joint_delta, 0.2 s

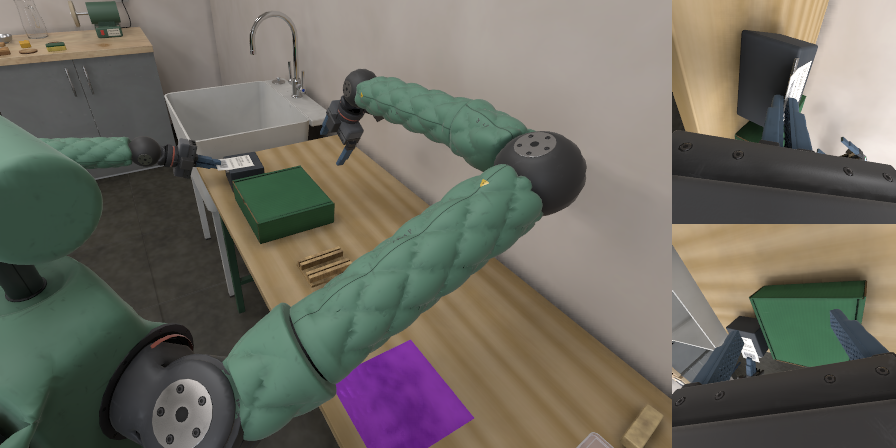R joints 124 38 -114 99 -58 57 87, 816 -68 211, 18 42 -89, -53 -72 -45, 100. L joints 102 77 -107 121 81 -16 -81, 761 314 81, 69 -62 -38, 28 -25 93, 4. Torso joints 450. Base. Camera -87 -479 702, 73 32 -61, 42 -91 3

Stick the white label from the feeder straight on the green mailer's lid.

R500500500499500500500500 L499500499499504501495498 B500500500
